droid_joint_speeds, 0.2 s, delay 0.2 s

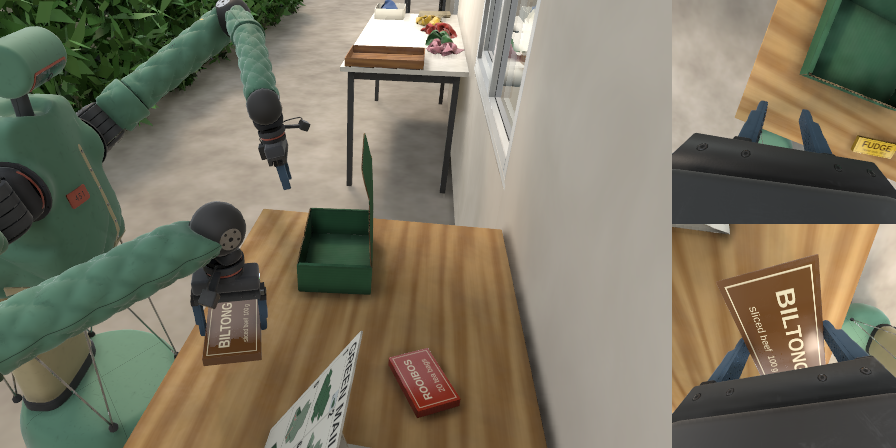R joints 108 74 -97 117 -82 97 -58, 641 -447 119, 1 0 -100, -98 -19 -1, 97. L joints 128 35 -117 120 103 -71 83, 667 75 149, 21 2 -98, 10 -99 0, 45. Torso joints 464. Base. Camera 865 -1100 753, -5 85 -53, 100 5 0

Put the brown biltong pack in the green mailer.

[-0.08, -0.42, 0.05, -0.11, 0.04, -0.11, 0.46, 0.20, 0.00, 0.00, 0.00, 0.01, -0.01, 0.00, 0.01, 0.59, 0.006, 0.000, 0.000, 0.00]
